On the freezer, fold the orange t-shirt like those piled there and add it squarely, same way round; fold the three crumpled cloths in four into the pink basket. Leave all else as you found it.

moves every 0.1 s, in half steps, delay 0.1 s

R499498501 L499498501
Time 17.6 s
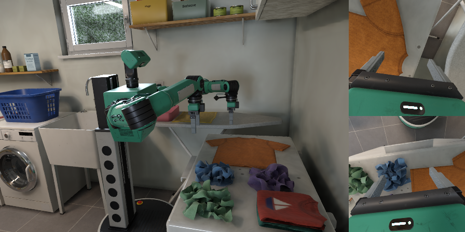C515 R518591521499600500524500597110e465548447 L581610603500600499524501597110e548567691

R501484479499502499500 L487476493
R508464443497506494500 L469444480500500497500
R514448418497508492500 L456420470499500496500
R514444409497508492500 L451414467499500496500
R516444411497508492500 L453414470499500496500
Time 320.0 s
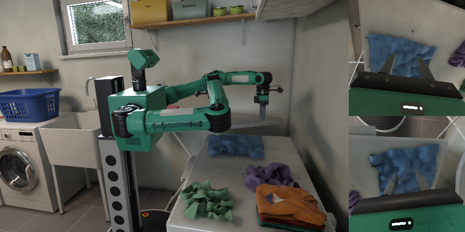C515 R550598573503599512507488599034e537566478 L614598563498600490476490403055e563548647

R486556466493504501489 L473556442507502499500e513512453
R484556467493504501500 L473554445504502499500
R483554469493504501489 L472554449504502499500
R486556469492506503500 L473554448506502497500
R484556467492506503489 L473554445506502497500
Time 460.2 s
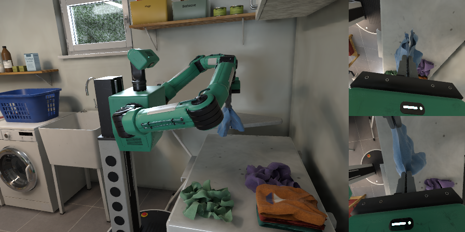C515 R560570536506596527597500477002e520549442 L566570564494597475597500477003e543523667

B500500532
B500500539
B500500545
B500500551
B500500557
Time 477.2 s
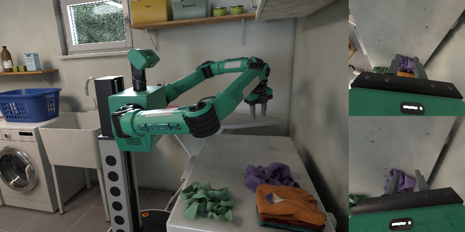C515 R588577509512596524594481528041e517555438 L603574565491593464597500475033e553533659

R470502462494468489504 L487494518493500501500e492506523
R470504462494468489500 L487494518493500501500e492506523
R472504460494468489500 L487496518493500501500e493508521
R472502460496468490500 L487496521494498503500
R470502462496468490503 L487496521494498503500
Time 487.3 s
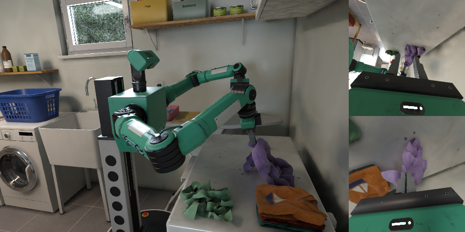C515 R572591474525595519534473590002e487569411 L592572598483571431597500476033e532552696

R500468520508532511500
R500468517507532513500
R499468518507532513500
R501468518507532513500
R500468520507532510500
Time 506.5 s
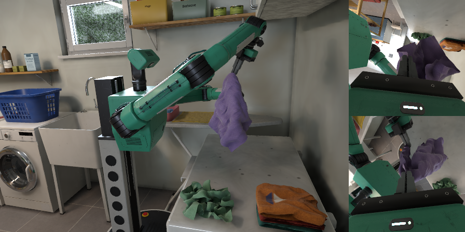C515 R566529530467590528564543437002e517518463 L555585550447539425584511447002e551577678

R517500477490518496500 L475486486514480517500
R517500477490518496500 L476484484516480516500
R514502477492518497500 L475482483514480514500
R514504477493516496500 L475482480514480514500
R517506477492516494500 L476484482516480516500
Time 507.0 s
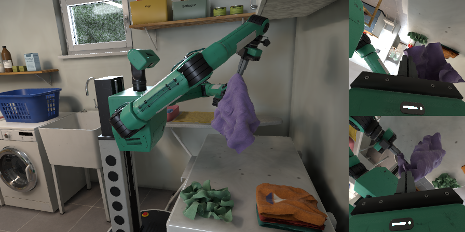C515 R571529524474593525554536424002e515516463 L548581547455542421589529465002e550570680

R517504477490516496500 L477482480516480516500
R516504479492518497500 L476482482514480517500e501458493
R514506480492518497500 L477480480513480516500e501452490
R514508477492516497500 L479480479514480514500
R516508479490516496500 L480480477516480516500
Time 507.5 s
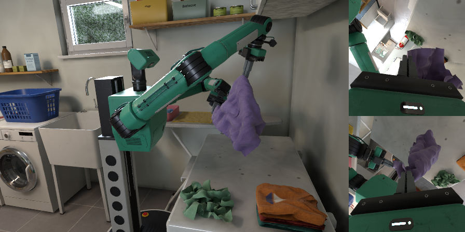C515 R576531519480596521543528414002e514515462 L543577542463546419588545486002e550559679

R516508479490518496500 L480480477516480516500
R516508479490518496500 L482478479516480516500
R516506479492516497500 L480478480514480514500
R516508479492516497500 L482478479513480516500
R516510479492516497500 L484478476514480517500
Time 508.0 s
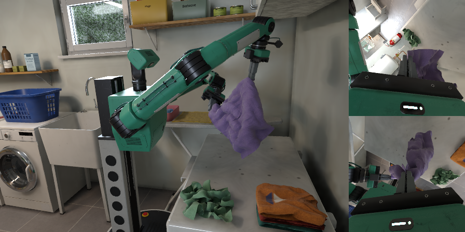C515 R581534513486598516530520407002e514514462 L538572536471552420581558508002e550545674

R516512479490518496500 L486478475516480516500e493434467
R517512477490518496500 L484476473514480514500e489432466
R516512479492516497500 L483476475514480514500e486436466
R516512479492516497500 L483476477516480516500e486440466
R517514480490516496500 L487476476514480517500e484442465
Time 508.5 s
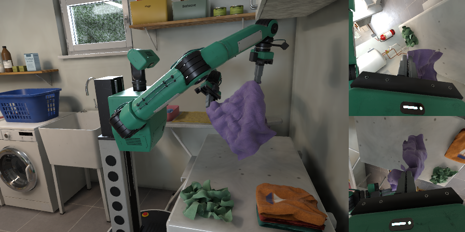C515 R586537508490599510516511402002e514514462 L535567530477559423569566530002e547528666

R514514480490518496500 L490474473513480516500
R516514479492518497500 L492474472514480514500
R516514479492516497500 L490474473516480516500e490458459
R517516480492516497500 L490474473514480517500e496470462
R517516480490518496500 L490474473513480516500e494472460
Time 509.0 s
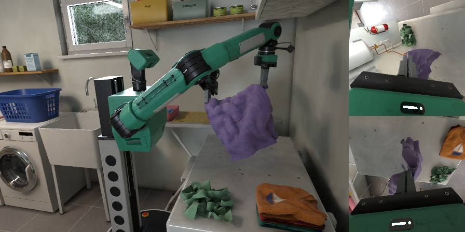C515 R591541503494600503501503400002e514515463 L533561523482566427551569550002e543513657

R517516480490518496500 L494474472514480514500e496476459
R514516480490516496500 L496472470514480514500e501482456
R514520480493516496500 L497472469514480517500
R517520480493516496500 L497472469514480517500e500482455
R516520479492516497500 L497472469514480514500e503490455
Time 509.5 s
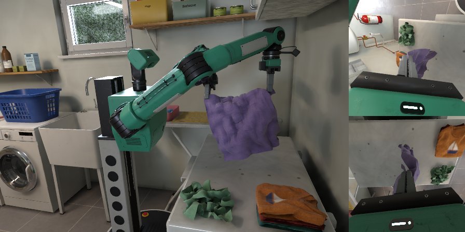C515 R596547497497600496485496401002e515515464 L532554515484573433531568567002e541506646

R514516483492516497500 L499474470513482513500e507496456
R508510489494510497500 L499484482508488508500e507500473
Le506502489
hold
L497498503
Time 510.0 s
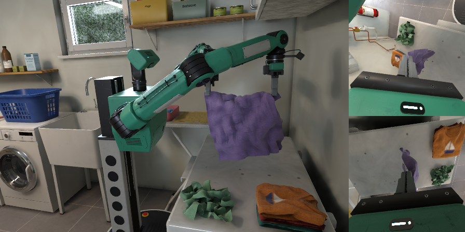C515 R599550494498600492477491403002e516517464 L532550510485577438518564575002e542504638

hold
hold
R497498503 L499498501
hold
L499498501
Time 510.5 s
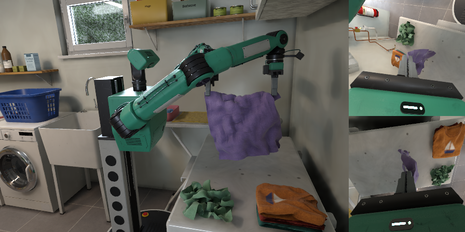C515 R599550494498600492477492403002e516516464 L532550510485577438518564574002e542504638

L499500501
hold
hold
hold
hold
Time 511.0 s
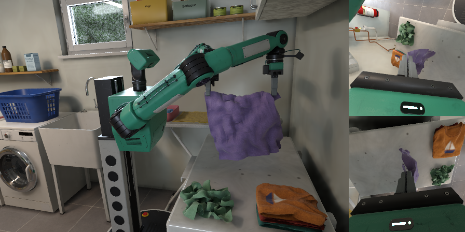C515 R599550494498600492477492403002e516516464 L532550511485577438518564574002e542504638

hold
hold
hold
hold
hold
R496516496496500501500 L494508494
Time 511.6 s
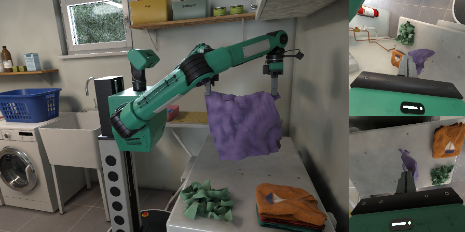C515 R599550494498600492477491403002e516516464 L532550511485577438518564574002e542504638

R496532490 L492518492
R496542487494502503500e503510492 L490524487
R496542484494502500500 L490522487
R496540487494500500500 L489522489
R494540486493500501500 L489522492
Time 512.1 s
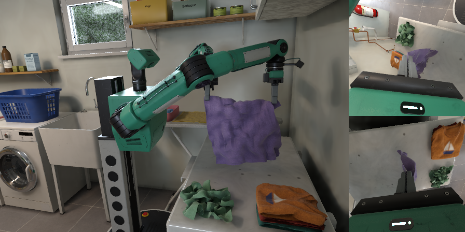C515 R599559491497599487476487404002e516518462 L531555508485577438518564575002e542504635

R496540487493500501500 L489522489
R497540492493500501500 L492522492
R500536508492500503500 L496524510e503506503
R504532527489500503500 L501528530e504510524
R507528538486500503500 L506528542e506516534
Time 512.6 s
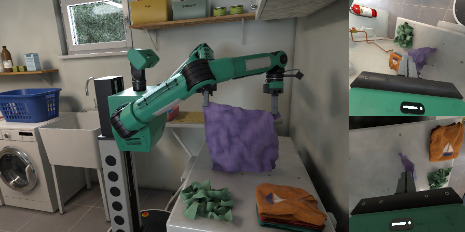C515 R599570490495598481477480405002e517521460 L529562507485577438518564575002e543505633

R507526541484500501500 L504528544e508518534
R508532542490500501500 L506534545e510522538
R508536542493500501500 L508538545e510524541
R508540542 L510544547501500501500e508526542
R507538544497500500500 L508544548e507526541
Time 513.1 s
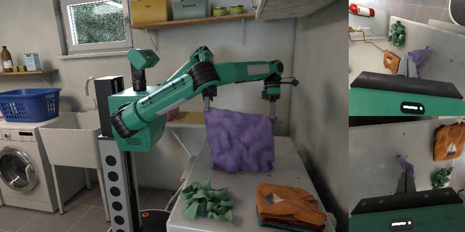C515 R601578501493596471477470407002e523524470 L532571519485577437518564574002e544509643

R507538544497500500500 L507544549e507528541
R507538544496500501500 L508542548e506528542
R507538544496500501500 L508544548e506530542
R508538542494500500500 L508542548e506530542
R508538542 L507542547e504532541
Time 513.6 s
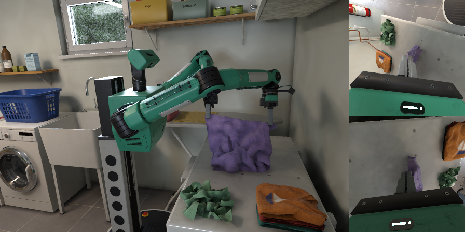C515 R604589512492594468478467408002e529530480 L535583532485577438518564574002e545515655

R508540542497500500500 L507542547e501532541
R508538542496500501500 L507544547e500534542
R508538542 L508544548e499536544
R507538544496500499500 L510544547e499538544
R506538542 L508542545e496536541
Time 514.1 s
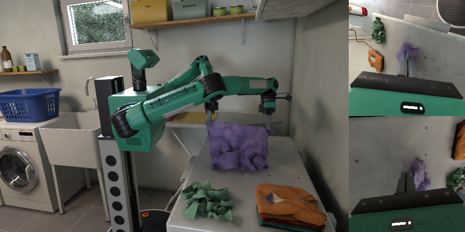C515 R607599524491593465478464409002e534537492 L538594544485577437518564574002e545523666

R507538541501500499500 L508544545503500500500e494532537
R507538538507500499500 L507546547507500499500
R506538540508498497500 L508546545507500499500
R506538540508500497500 L508544545507500499500
R507538541510500499500 L508546548507500499500e494546540
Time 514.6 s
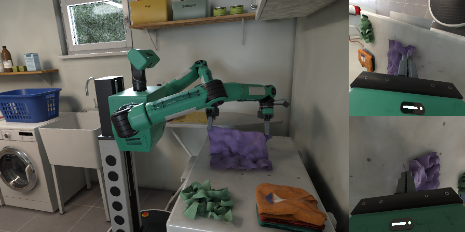C515 R610610535493594468478467408002e537545501 L541606557485578440519562576002e542531676

R507538541510500499500 L508546548507500499500e494554540
R507538541510500496500 L508546548507498499500e492562542
R507540541510500496500 L510546547508498497500e489556540
R507538541510500496500 L510546547508500497500e486550537
R506538540510500499500 L508546545507500499500e484554533
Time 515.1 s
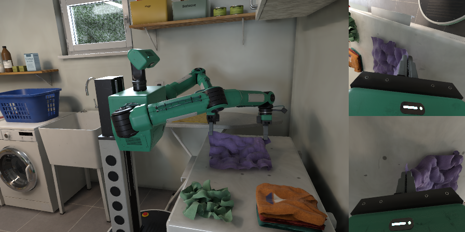C515 R613621546495597476477476406002e538553508 L544619570487582445519557580002e540544687

R506536540510500499500 L510544547507500499500
R506536540508500497500 L510544547507500499500
R504528535510500496500 L506534540511500497500e486526520
R504520527511500497500 L503524531513500496500e492526514
R504516524511500497500 L504518527513500496500
